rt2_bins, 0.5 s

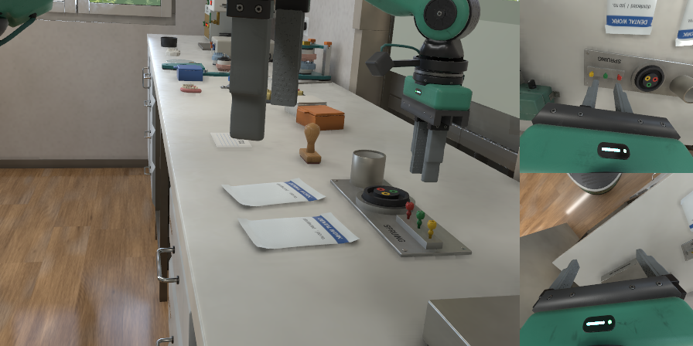R 531 14 1154, 0 0 -100, 0 100 0, 110. L 672 421 1004, 0 -1 -100, -37 93 -1, 30. Camera 615 -397 1234, -20 93 -30, 97 23 6

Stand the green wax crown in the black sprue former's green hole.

0 128 128 128 128 128 128 0 133 127 116 128 129 133 186
